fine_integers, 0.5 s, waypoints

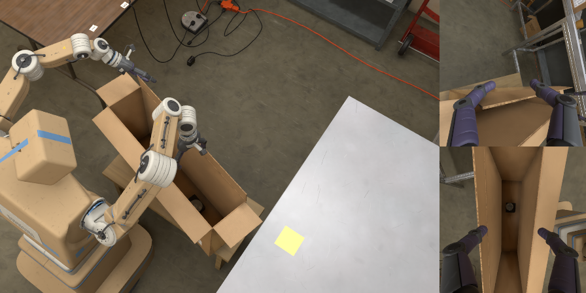R 427 -322 903, -5 -11 -99, -97 26 2, 90, tips 0 -54 146, 0 53 147. L 629 36 860, 33 -72 -61, -18 -69 71, 61, tips 0 39 146, 0 -39 147. Camera -148 -763 2411, 40 23 -89, 57 -82 5
42734,-32209,90285,18480,-24014,824,9027,0,-5351,14592,0,5336,14655,62854,3601,85994,22763,-393,4804,6064,0,3850,14589,0,-3874,14672

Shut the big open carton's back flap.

42744,-32217,90281,18479,-24010,785,9042,0,-5405,14596,0,5382,14663,54266,3003,82791,22791,-439,4673,5946,0,3904,14609,0,-3739,14669
